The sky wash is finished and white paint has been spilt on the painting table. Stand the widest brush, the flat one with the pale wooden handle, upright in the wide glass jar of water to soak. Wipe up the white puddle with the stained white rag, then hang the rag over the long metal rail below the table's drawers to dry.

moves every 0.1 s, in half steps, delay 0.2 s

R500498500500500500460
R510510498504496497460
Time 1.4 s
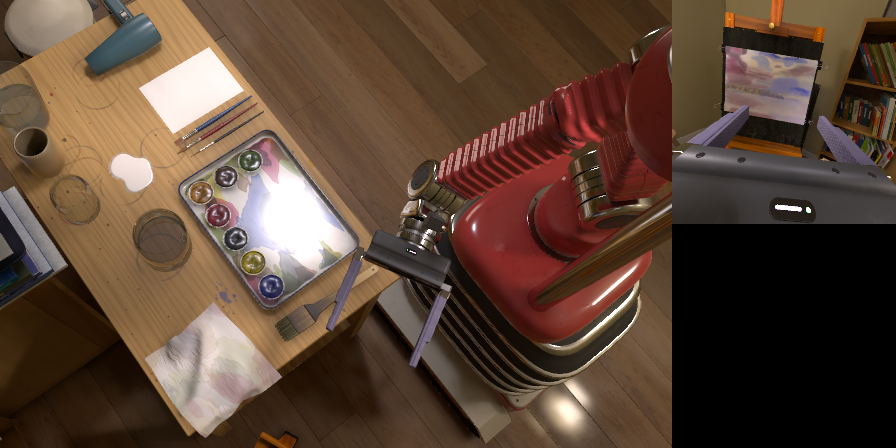C571 R531765292461511409408502540128

R522528496511490497460
R541552494520484492500
R558574496528478490460
R573592506538472488460
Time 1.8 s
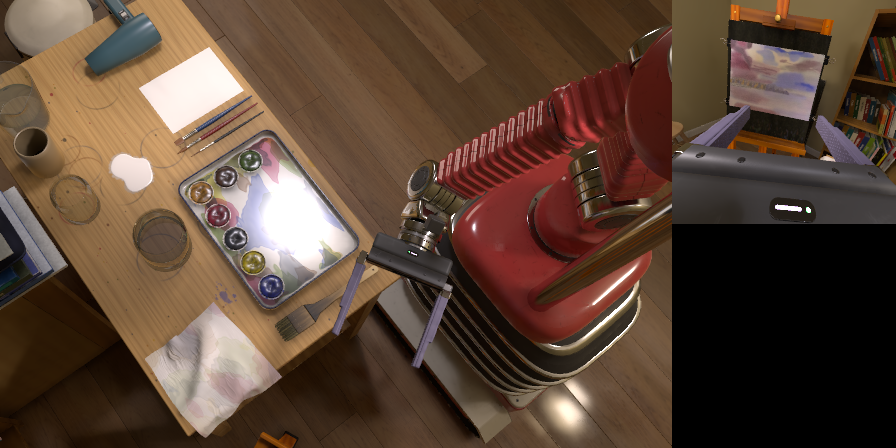C571 R536771291467519407406502534114

R582606519544468489460
R585612537547466491460
R581610553549464491500
R572604570552464495500
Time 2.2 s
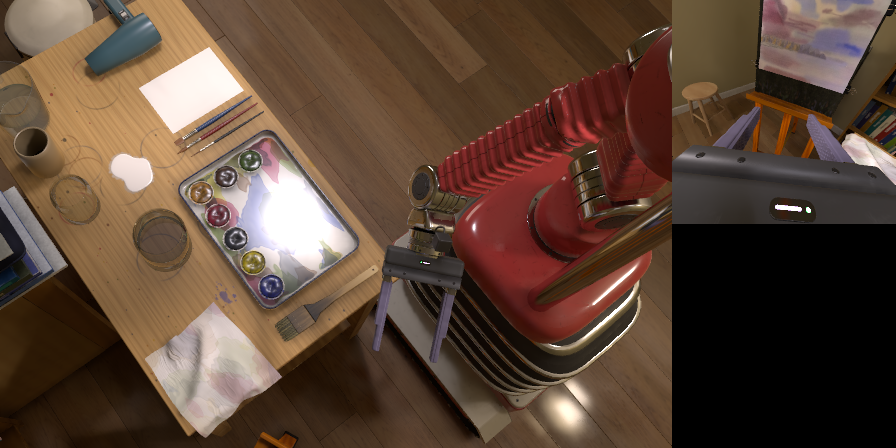C571 R553794295490548413401503512078

R563600584555464499500
R551592598555464503500
R538582607553464507500
R520572614553464511500
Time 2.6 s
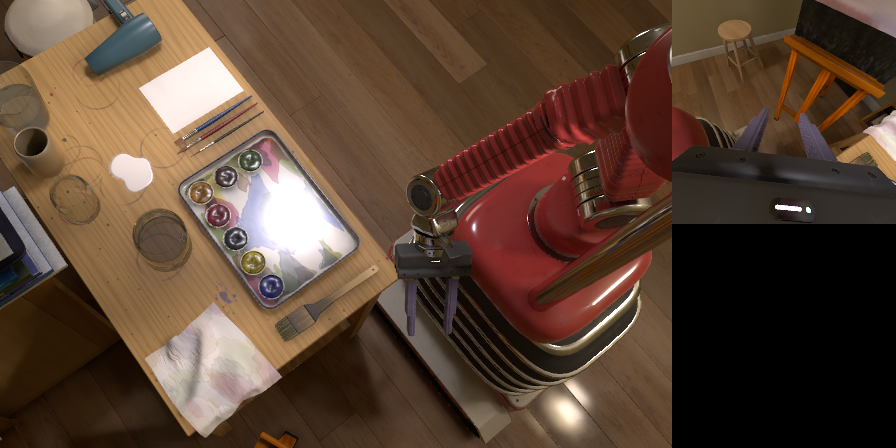C571 R567816313511577438401503487056

R505562617550462517500
R488550615548460520500
R472540612546458524500
R455528601541456525500
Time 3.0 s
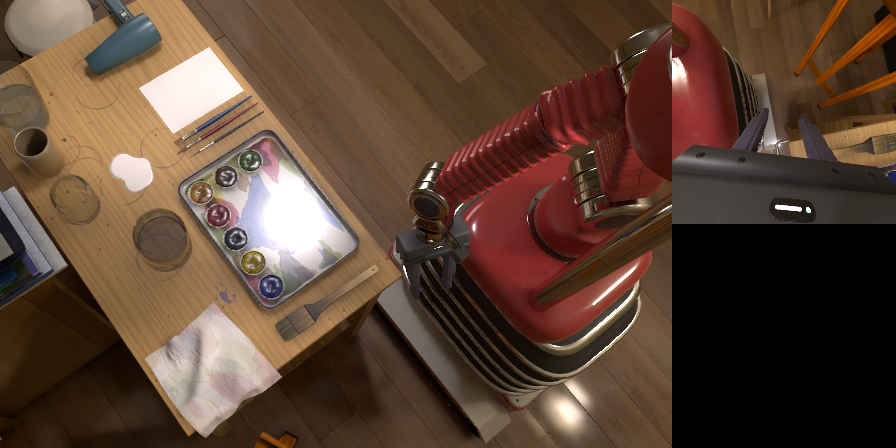C571 R569830338514595472408502461056

R443518590537456528500
R431508573532454530500
R427502555527452530500
R425496533523450530500
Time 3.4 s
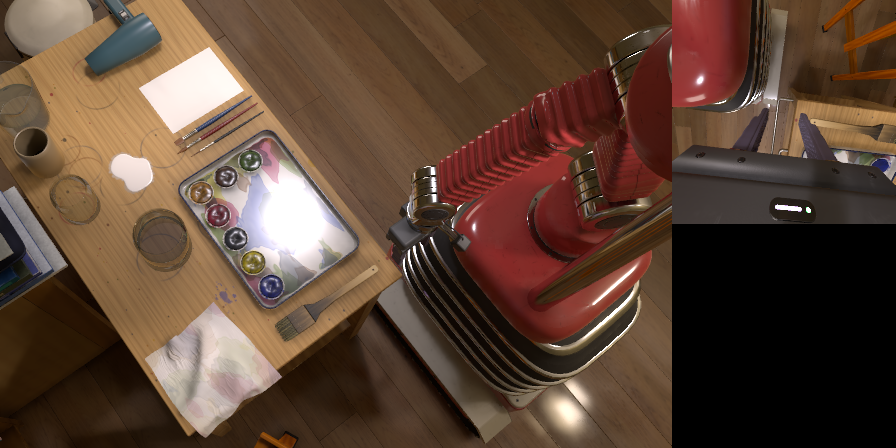C571 R557835357498600501426499433056

R424492513516448531500
R428490492510444528500
R438488473506442523500
R449488463502444521500
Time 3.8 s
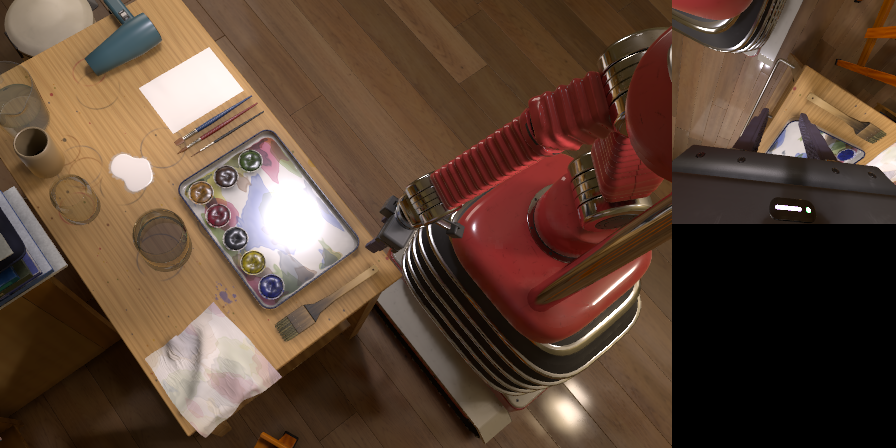C571 R541834361475597507459496409056

R461488462500452518500
R469488464502456514500
R473488468503462513500
R480488474501472512500
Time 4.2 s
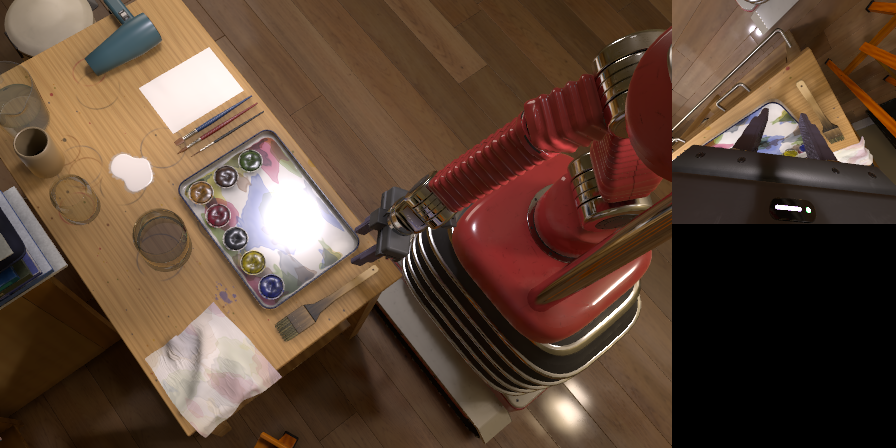C571 R532833353462592496496494400056

R484490478501476512500
R486490479501476512500
R485490477501476512500
R486488466501468512500
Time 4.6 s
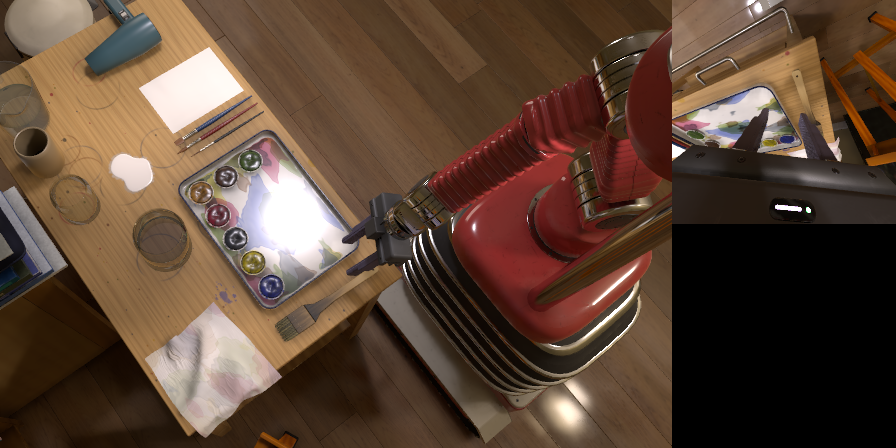C571 R528831347456589488517496402056

R486486452502458514500
R492488449499458515500
R500490455499464511500
R506494467497474505500
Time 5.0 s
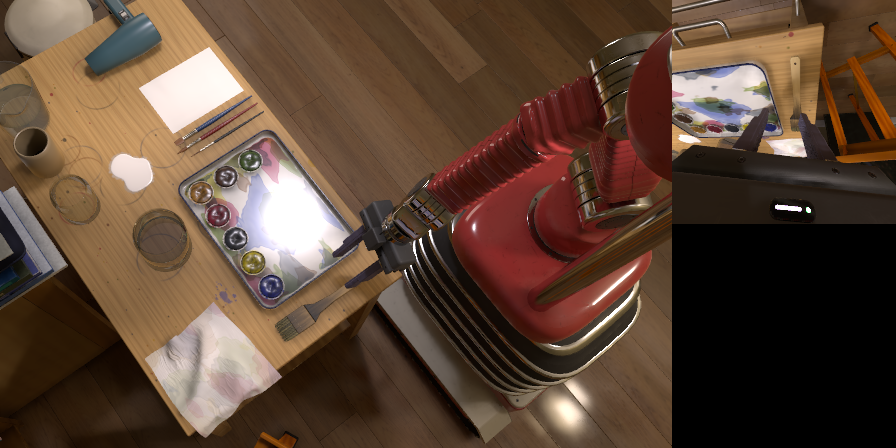C571 R526829338452585476544500410056

R507496477496482503500
R506498488497490501500
R504498493499494502500
hold
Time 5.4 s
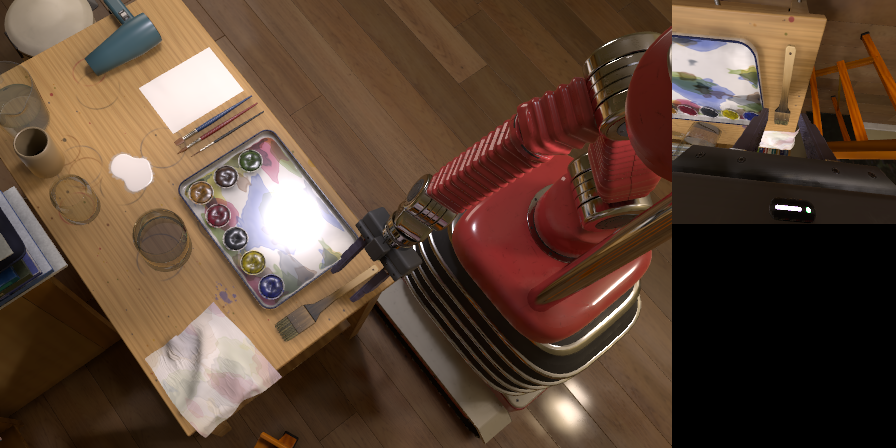C571 R527828333454583468557500418056

R501498498500500500500
hold
hold
hold
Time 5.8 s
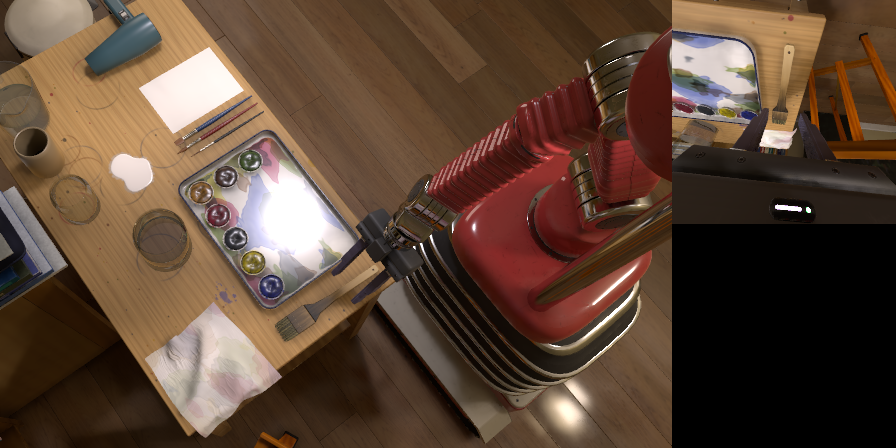C571 R527828332454583468558500418056

hold
hold
R499496502
hold
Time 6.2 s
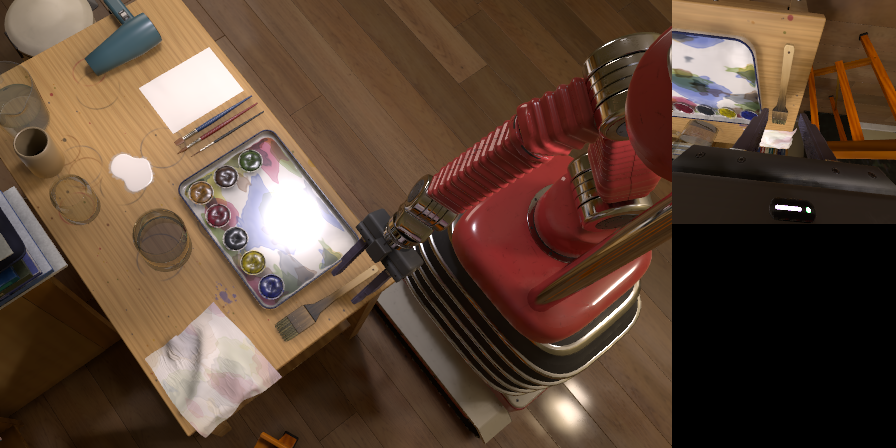C571 R527828332454583468558500418056

R500496500
hold
hold
R495514502499500502500
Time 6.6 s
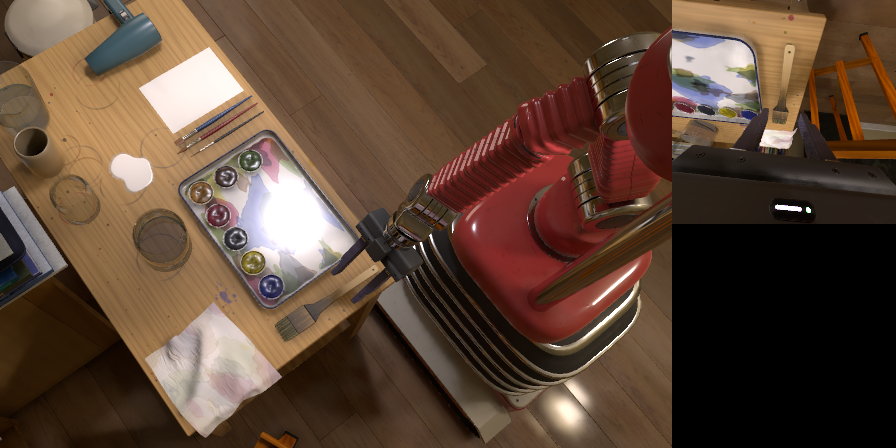C571 R527828332454583468558500418056

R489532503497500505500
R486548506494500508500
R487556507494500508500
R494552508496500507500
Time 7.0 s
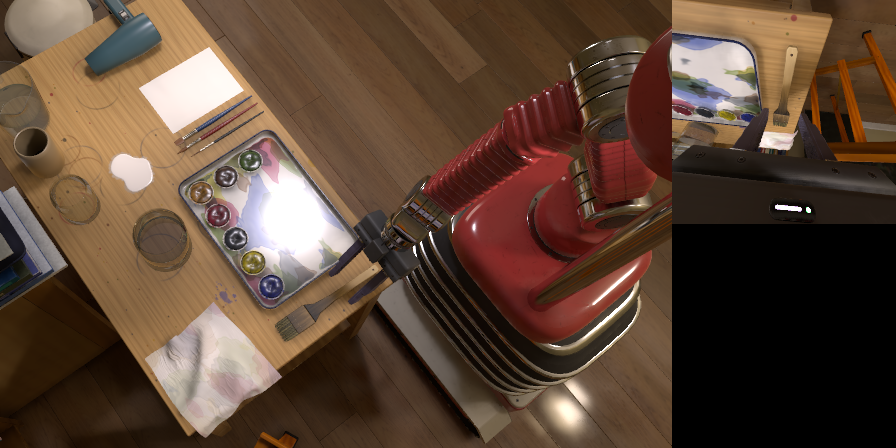C571 R525834333452580466558500418056

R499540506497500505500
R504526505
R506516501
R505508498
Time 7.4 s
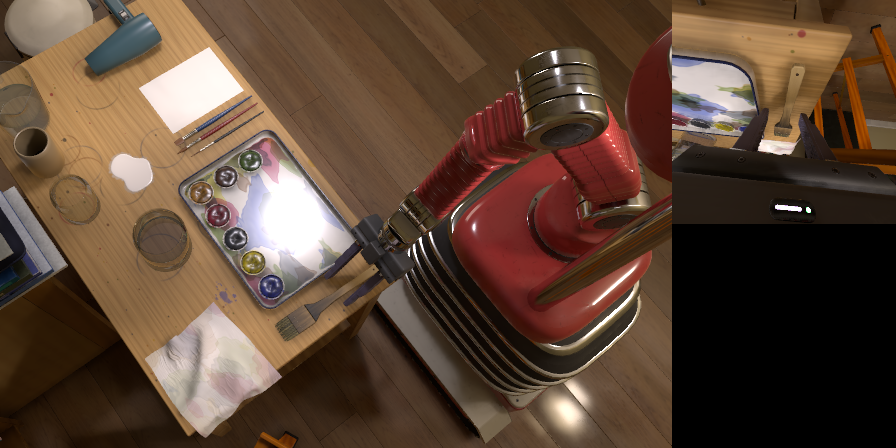C571 R524844334449578463558500418056

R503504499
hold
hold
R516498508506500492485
